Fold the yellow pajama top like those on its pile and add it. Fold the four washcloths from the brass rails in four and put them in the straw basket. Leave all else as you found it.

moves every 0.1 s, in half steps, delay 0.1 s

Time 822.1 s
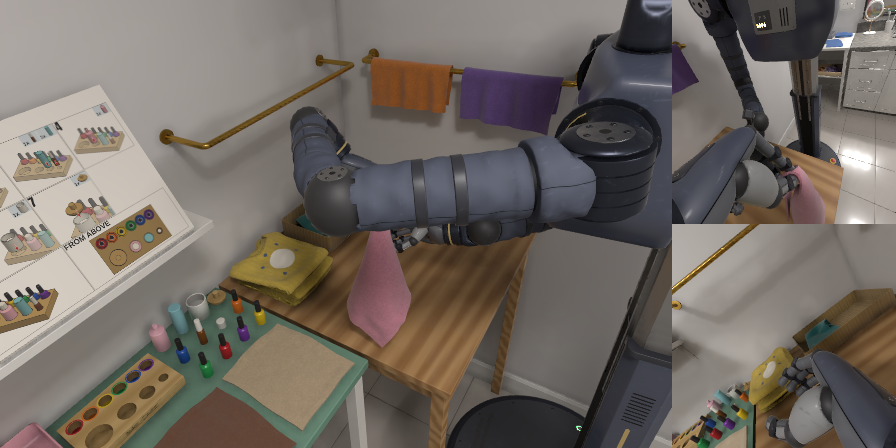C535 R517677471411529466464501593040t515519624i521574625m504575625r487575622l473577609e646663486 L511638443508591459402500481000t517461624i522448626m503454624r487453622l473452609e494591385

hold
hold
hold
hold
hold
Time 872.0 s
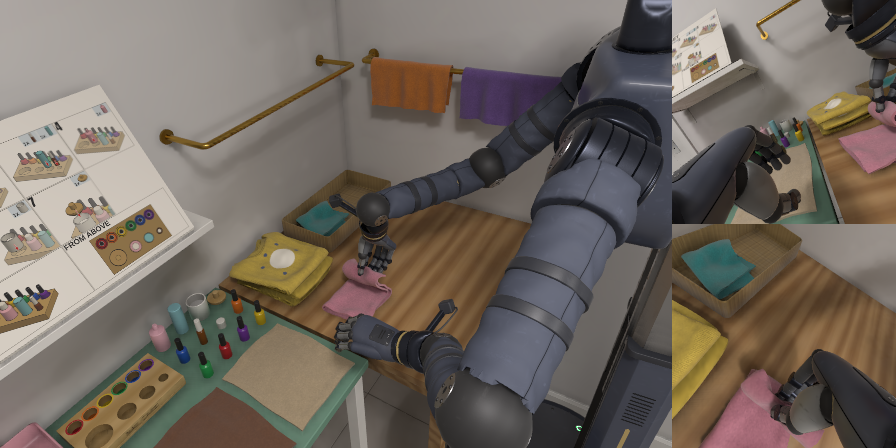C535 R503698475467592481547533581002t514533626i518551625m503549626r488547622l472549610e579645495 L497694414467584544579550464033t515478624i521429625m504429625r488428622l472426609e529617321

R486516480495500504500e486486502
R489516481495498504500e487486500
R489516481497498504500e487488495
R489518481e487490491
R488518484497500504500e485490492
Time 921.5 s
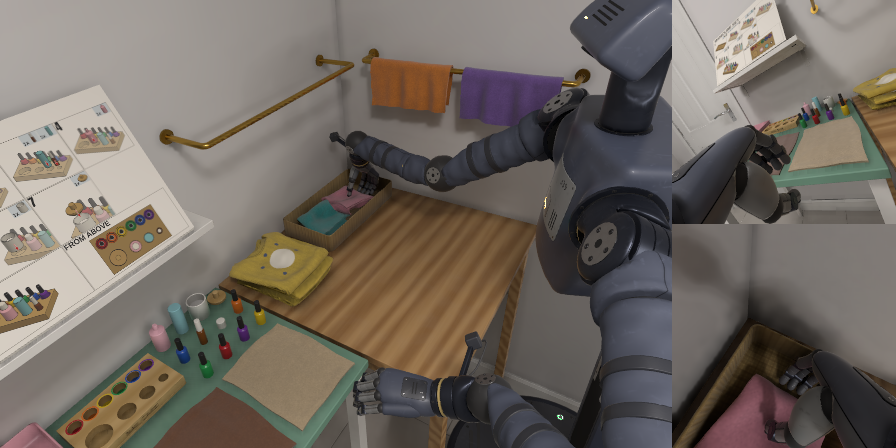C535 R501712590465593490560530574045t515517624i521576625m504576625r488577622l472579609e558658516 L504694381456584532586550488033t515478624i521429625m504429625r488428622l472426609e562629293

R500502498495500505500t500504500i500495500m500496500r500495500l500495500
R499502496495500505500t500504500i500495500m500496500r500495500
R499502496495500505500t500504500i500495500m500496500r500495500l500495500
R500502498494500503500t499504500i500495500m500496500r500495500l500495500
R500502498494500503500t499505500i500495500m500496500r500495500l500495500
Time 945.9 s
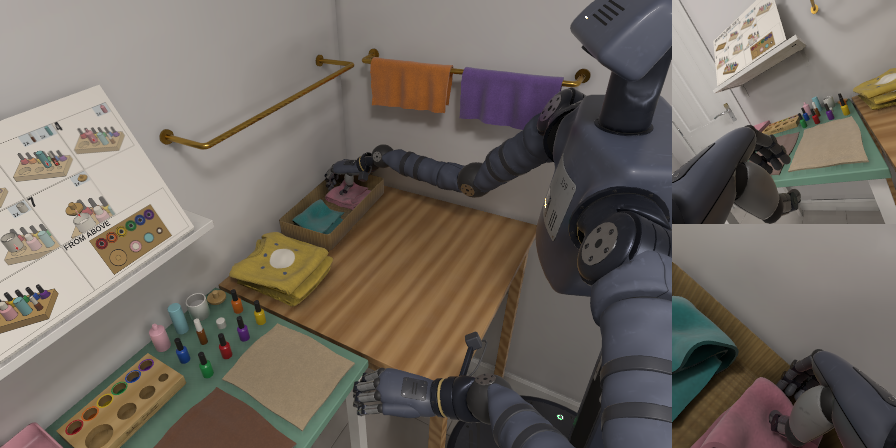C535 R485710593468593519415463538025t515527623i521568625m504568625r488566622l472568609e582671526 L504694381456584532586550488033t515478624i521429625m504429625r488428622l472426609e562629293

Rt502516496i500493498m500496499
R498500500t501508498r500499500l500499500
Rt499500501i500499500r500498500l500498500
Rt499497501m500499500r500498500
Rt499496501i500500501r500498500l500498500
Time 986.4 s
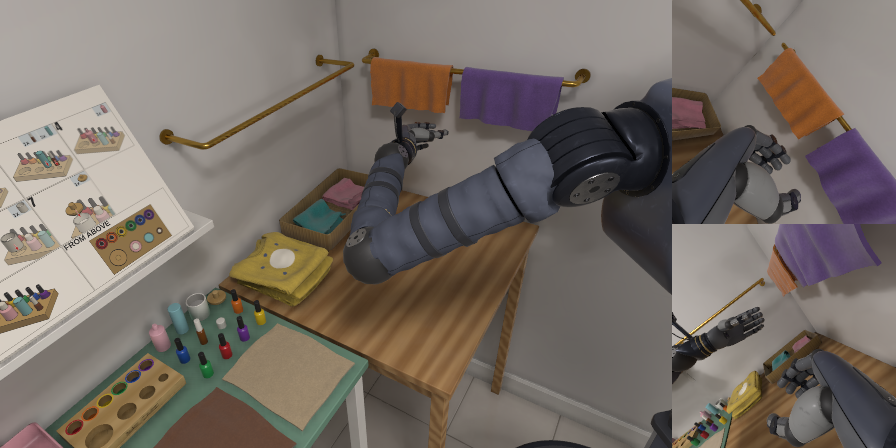C535 R593658487408527471468495595035t515522624i521572625m504571625r487571622l472574609e696664418 L554630522590512542544487411033t515478624i521429625m504429625r488428622l472426609e506628401

hold
hold
hold
hold
hold
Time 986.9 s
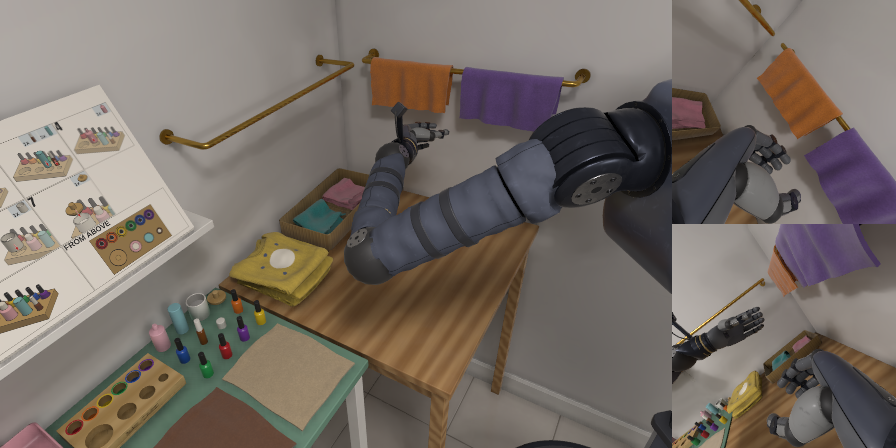C535 R593658487408527471468495595035t515522624i521572625m504571625r487571622l472574609e696664418 L554630521590512542544487411033t515478624i521429625m504429625r488428622l472426609e506628401

Re520494515
Re552484544
Re569472565
Re568464571
Re558460570
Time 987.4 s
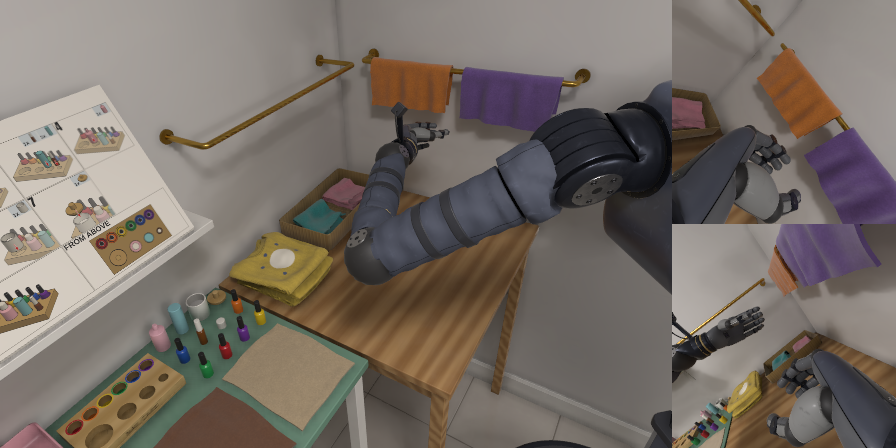C535 R593658487408527471468495595035t515522624i521572625m504571625r487571622l472574609e705661426 L554630521590512542544487411033t515478624i521429625m504429625r488428622l472426609e506628401

Re549458564
Re538460558
Re529462551
Re522468544
Re517470537
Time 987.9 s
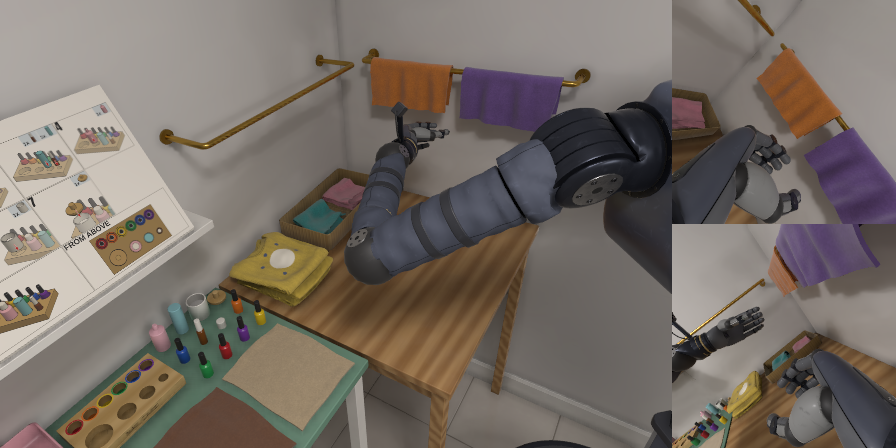C535 R593658486408527471468495595035t515522624i521572625m504571625r487571622l472574609e717650442 L554630521590512542544487411033t515478624i521429625m504429625r488428622l472426609e506628401

Re514474530
Re510476526
Re509480524
Re507482521
Re505484519
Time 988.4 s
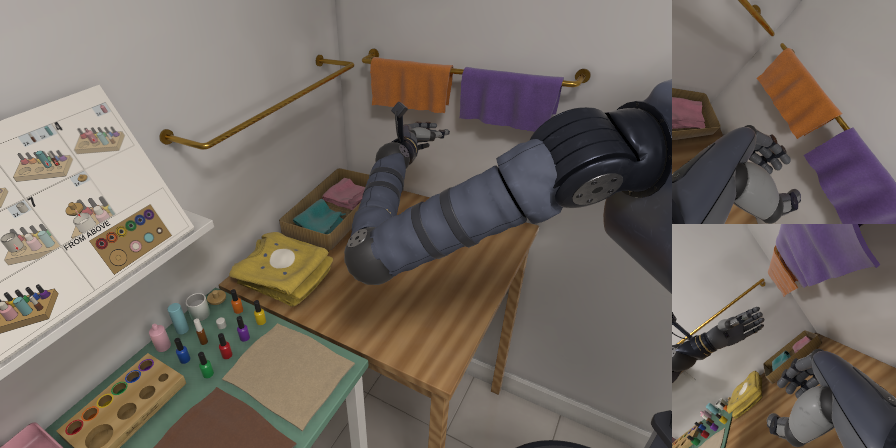C535 R593658486408527471468495595035t515522624i521572625m504571625r487571622l472574609e720644449 L554630521590512542544487411033t515478624i521429625m504429625r488428622l472426609e506628401

Re505484517
Re503484517
R500500500e502488512
R500504500498504502500e500502498
R502510500493508505500
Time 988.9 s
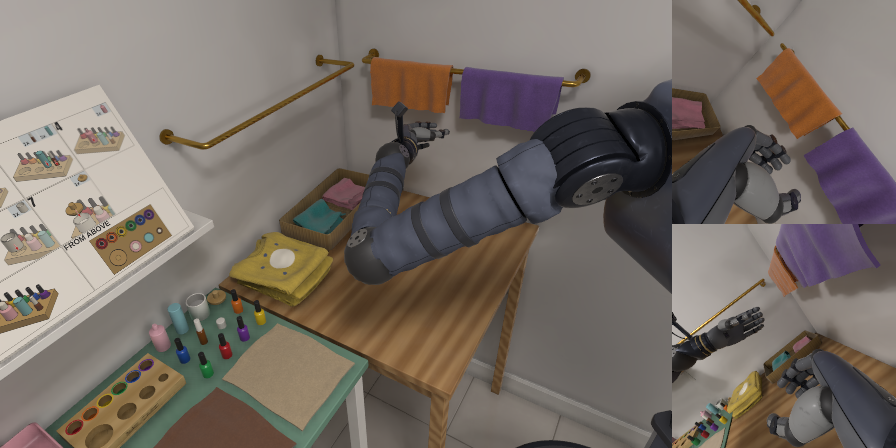C535 R593658486408527471468495595035t515522624i521572625m504571625r487571622l472574609e721640454 L554630521590512542544487411033t515478624i521429625m504429625r488428622l472426609e506628401

R502514498489512508500
R502516498486516512500 L502500500
R504518501484520514500 L502500502
R506520501482520513500 L503500505
R508518503481522515500 L503500505
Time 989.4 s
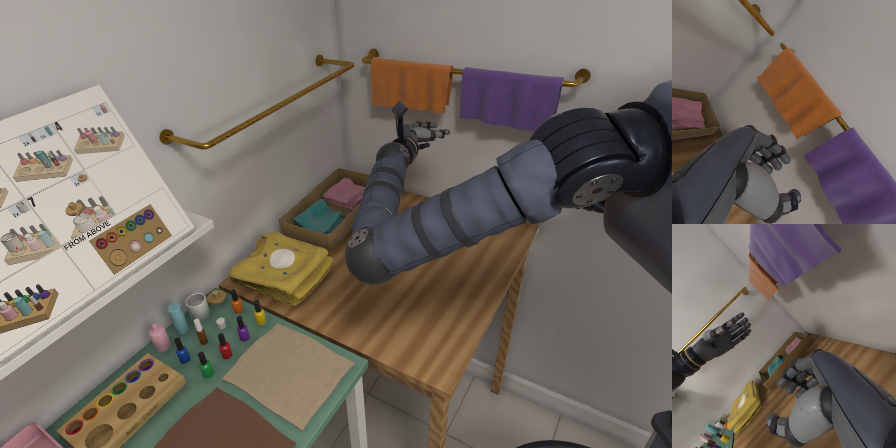C535 R594661487403515481482504598035t515522624i521572625m504571625r487571622l472574609e718649442 L555630522590512542544487411033t515478624i521429625m504429625r488428622l472426609e506628401

R508516503481522515500 L503500505
R510514504481522515500 L503500507
R509512505481522515500 L505500507
R511510506481522515500 L505500509
R511508508481522515500 L505500509500498500500
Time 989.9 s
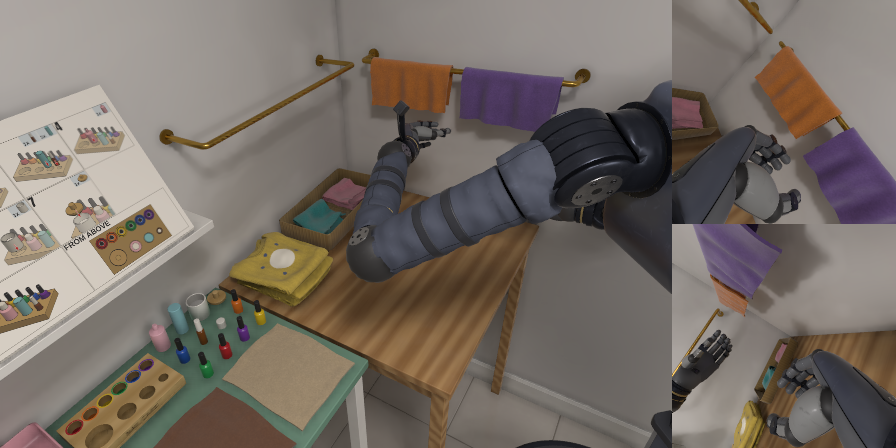C535 R596664489400500499499520598035t515522624i521572625m504571625r487571622l472574609e711660422 L556630523590512542543487411033t515478624i521429625m504429625r488428622l472426609e507629403

R513506508481522515500 L506500511
R513506508482522513500 L506500511
R513504508482522513500 L506500511
R515502510481522515500 L506500511
R515502510481522515500e459504451 L506500511
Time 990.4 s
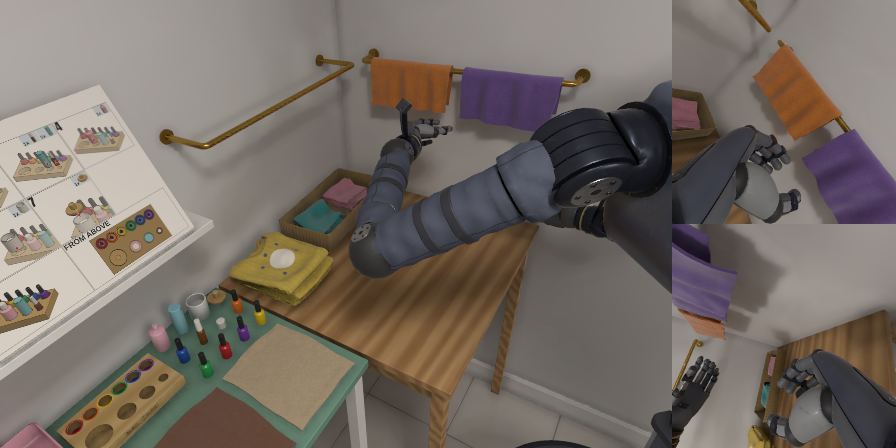C535 R600666492403488520515538592035t515522624i521572625m504571625r487571622l472574609e700664405 L557630526590512543544487411033t515478624i521429625m504429625r488428622l472426609e508629406

R515502510481522515500e458502455 L508500511
R516500513484522512500e452500454 L508500511
R518498513489520506500e450496456 L508500513
R524492518494520497500e455496465 L508500515
R529484523500520490500e464496474 L509500518
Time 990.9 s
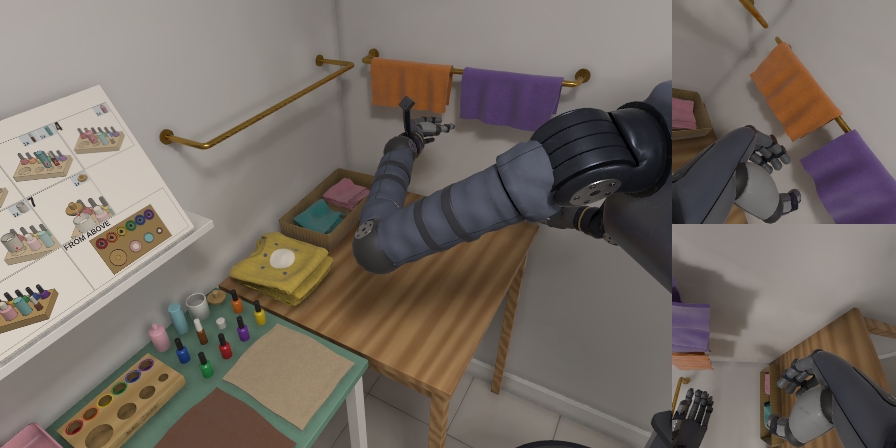C535 R604666496409483539526551582035t515522624i521572625m504571625r487571622l472574609e689664393 L559630529590512543544487411033t515478624i521429625m504429625r488428622l472426609e509630409

R536474526500520486500e477498490 L513500520
R540468528500520486500e488500500 L515500523
R542462531502520486500e498502512 L515500523
R542458531502520486500e499504518 L515502523
R538454530502520486500e502504525 L514500524
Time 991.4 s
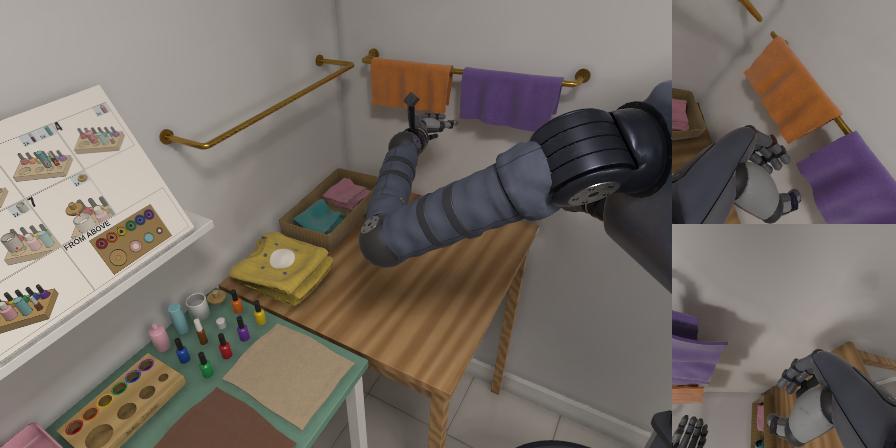C535 R615658504418494556548546575035t515522624i521572625m504571625r487571622l472574609e684664391 L563630535590512543544487411033t515478624i521429625m504429625r488428622l472426609e512631414

R533454525502520486500e496504524 L512500524
R527454522506518489500e487502518 L510500524
R524456518508514489500e491502519 L509502524
R520452517510514487500e502502529 L507500523
R516450515510514487500e508504538 L507500523
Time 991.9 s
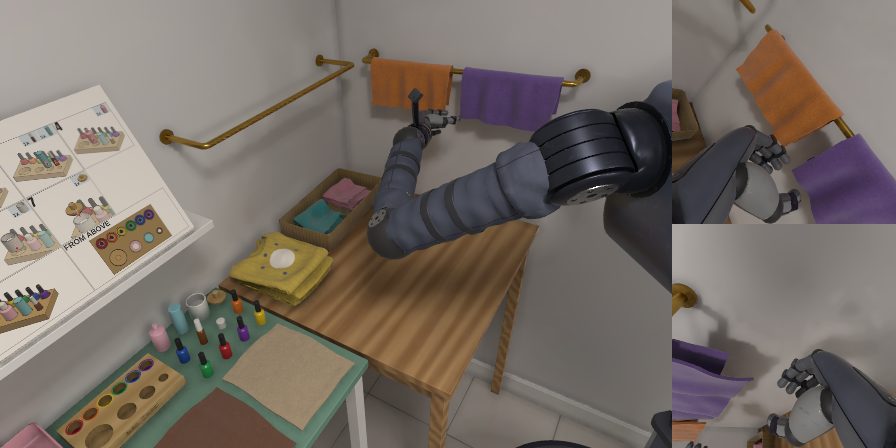C535 R623646511427500568564536568035t515522624i521572625m504571625r487571622l472574609e683665397 L565631542590512543544487411033t515478624i521429625m504429625r488428622l472426609e516632421

R514452512508512489500e512502542 L505500523
R513456510507510491500e512502540 L503500523
R509462507507508493500e511500534 L501500518
R503474505505506495500e506500527 L502500510
R502484502e504500515
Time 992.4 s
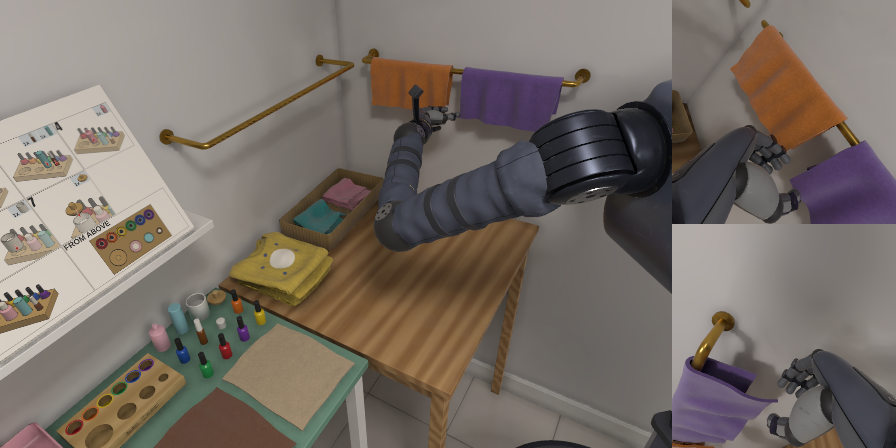C535 R627635514434501575573525563035t515522624i521572625m504571625r487571622l472574609e686665407 L567631547590512543544487411033t515478624i521429625m504429625r488428622l472426609e520632426

Re501500504
L500500500
hold
Lt500504500i500496500m500496500r500496500l501496500
L502500500500502500500
R498500502 L504500503500504500500l500497500
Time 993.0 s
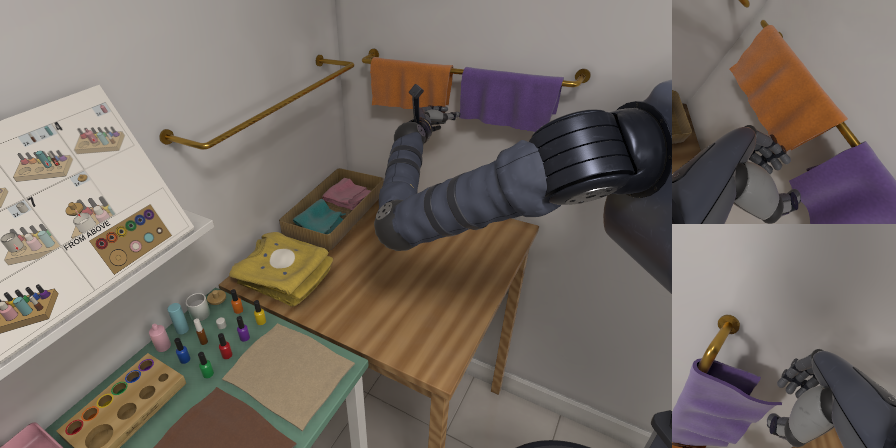C535 R627634514435501576574525563035t515522624i521572625m504571625r487571622l472574609e686665409 L567631547590512543544487411035t515479624i521428625m504428625r488427622l472425609e520632427

L506502503500506500500
R497500504 L510502504500506500500
R497500506 L513502506498508498500
R495500505 L513502506498510498500
R495502505 L511504506500512498500
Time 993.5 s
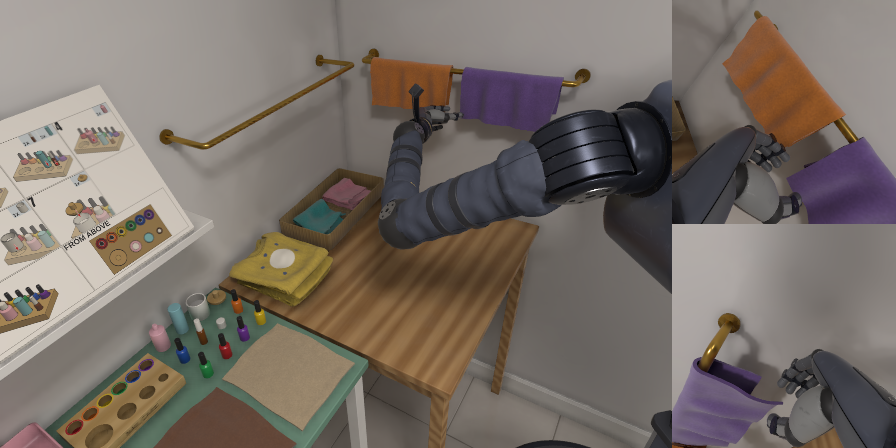C535 R626634515435501576574524563035t515522624i521572625m504571625r487571622l472574609e685665410 L569631548592512538539486409041t515481624i521425625m504425625r488424622l472422609e522633429

R495502507 L511504508500512498500
R495500507 L511502508498510498500
R493500507 L513500508498510498500
R493500507 L513500508
R495500509 L515502510500502500500
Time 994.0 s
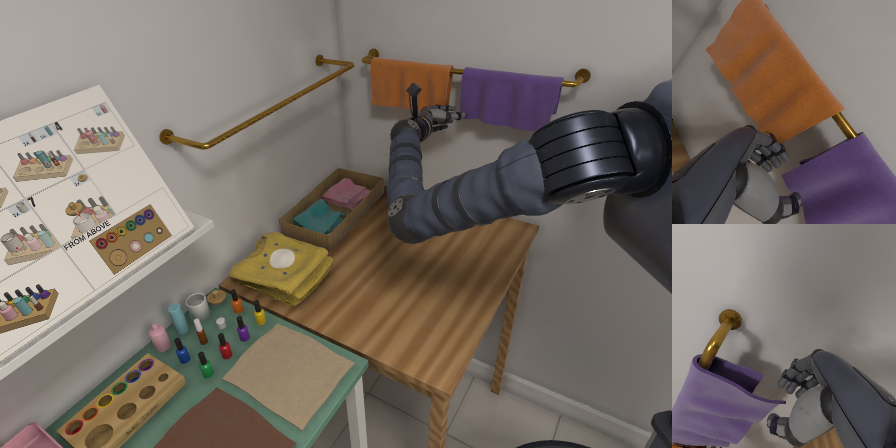C535 R625634517435501576574525563035t515522624i521572625m504571625r487571622l472574609e684665411 L572632550595510528529485406041t515481624i521425625m504425625r488424622l472422609e527634434

R495498509 L513502510
R495498509 L513502510
R492500511 L513502510
R492502511 L511502508
R492500511 L508500501
